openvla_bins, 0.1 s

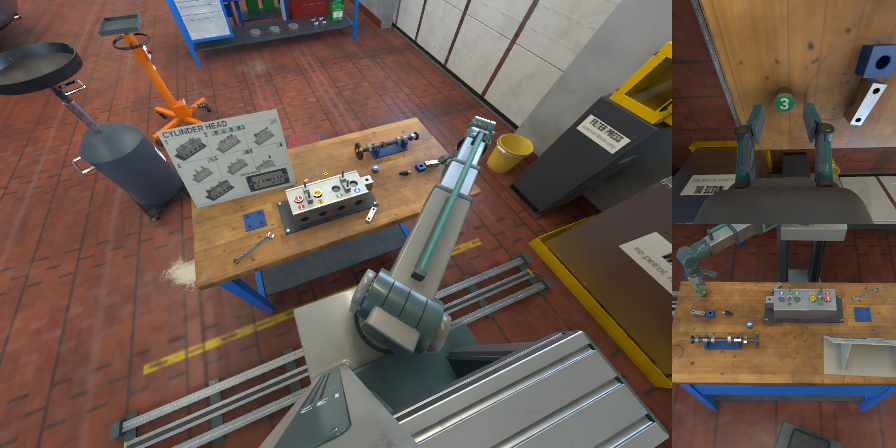R 481 -201 948, 0 50 86, -35 -81 47, 50. Base. Head -20 60. Camera 777, 0 -50 -87

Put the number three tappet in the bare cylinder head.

128 130 131 128 128 128 132 128 128 128 128 128
